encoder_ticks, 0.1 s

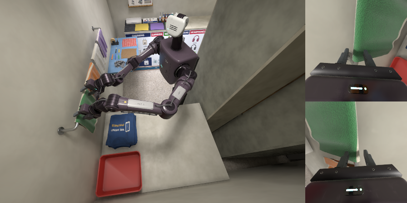R joints 72 -7 -55 60 32 -83 -58, 758 14 594, 84 -26 -47, 45 -14 88, 46. L joints 95 38 -79 66 -42 -12 4, 811 191 594, 84 -26 -47, -45 14 -88, 46. Torso joints 940. Base. Camera 506 625 1212, -20 -48 -85, -92 40 -2
2865,1969,1419,2727,2408,1107,1391,46,3127,2476,1144,2804,1568,1914,2093,46,940,0,0,2048

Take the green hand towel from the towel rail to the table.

2865,1962,1430,2707,2398,1125,1393,46,3126,2458,1142,2776,1575,1920,2084,46,940,0,0,2048
